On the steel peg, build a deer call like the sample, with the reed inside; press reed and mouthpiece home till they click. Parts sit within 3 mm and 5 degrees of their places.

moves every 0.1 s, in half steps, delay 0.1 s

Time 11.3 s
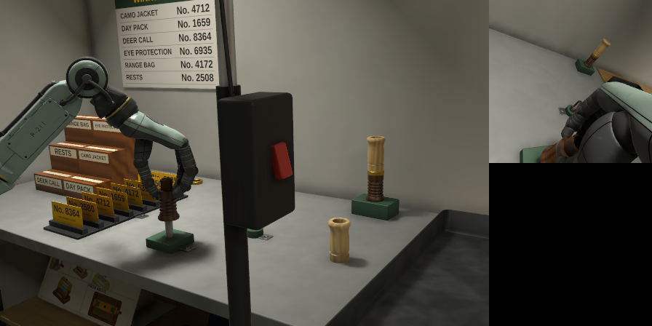C513 R461568495501600501596499528025t519532648i528577650m505577650r484571645e364560466

R500524500
R500530500
R500530500
R500526500t503517496i499489496
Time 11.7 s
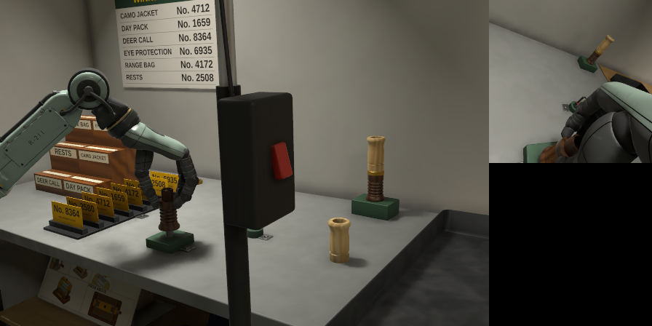C513 R461574495501600501596499528025t519532648i528577650m505577650r484571645e361561465

R500520500
R500512500
hold
hold
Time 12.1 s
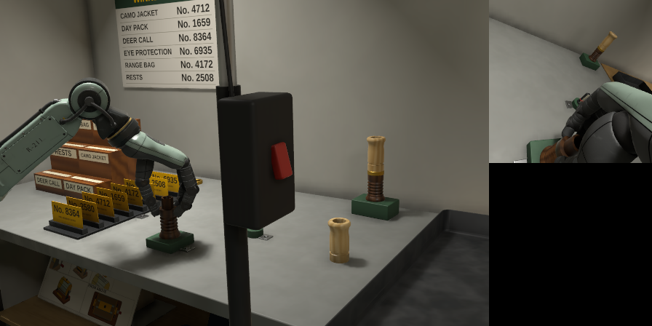C513 R461577495501600501596499527025t520532649i527577650m505576650r484571645e359562465

R500500500
hold
Rt501513497i499491498m501496499
R500502500t500504499i500497499m500499499
Rt500499500i500501500m500501500
Rr500501500
R500502500i500501500m500501500r500502500
Rt500499500i500501500m500501500r500502500
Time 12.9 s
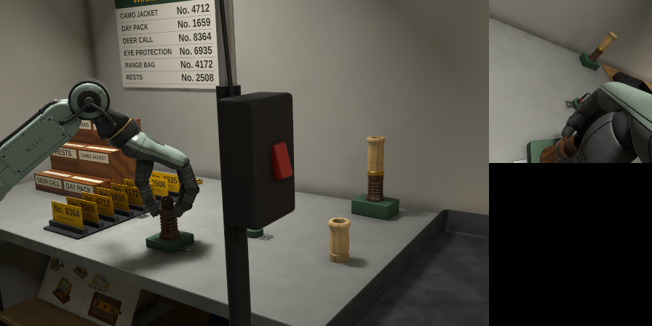C513 R461577495501600501596498527029t520530649i527578650m505577650r484572645e359562465

R500498500t500497500i500503500m500503500r500504500
R500484500t500494500i500507500m500508500r500508500
R500466500t500492500i500510500m500511500r500512500
R500450500t500491500i500511500m500512500r500513500
R500444500i500508500r500513500
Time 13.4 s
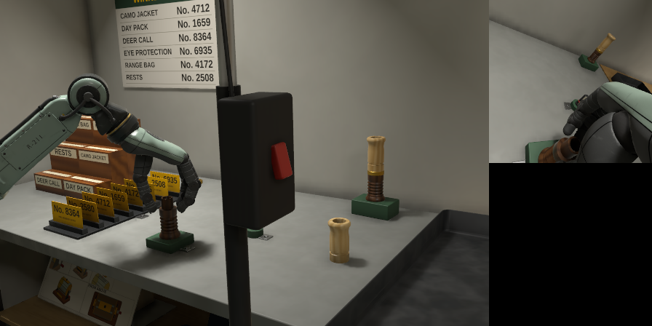C513 R461574495502600501596498527042t520524649i528586650m505586650r484581645e360561465

R500454500t500497500r500509500
R500468500
R500484500
hold
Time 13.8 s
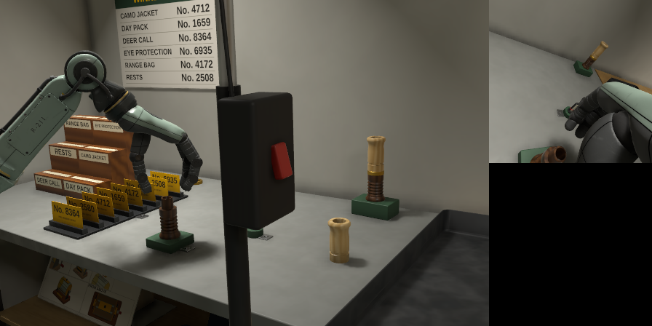C513 R461564495502600501596498527056t520518649i528593650m505593650r484594645e366560466

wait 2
Ri499502500
Rt500493501i498509501m500489496r500493498
Rt499482501i495520501m501470476r500473486
Rt500475500i494522500m502462453r502459462
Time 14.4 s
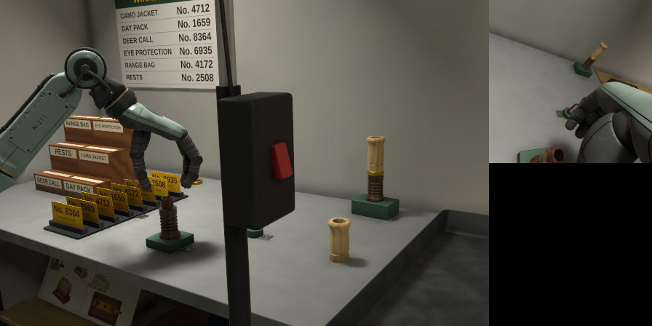C513 R461563495501600501596498527058t520516649i527597651m505590649r484592645e366560467

Rt500477498i495520497m503477455r502467446
Ri497511497m501491472r503484457
Rm501499487r501496479
Rm500499493r500499492
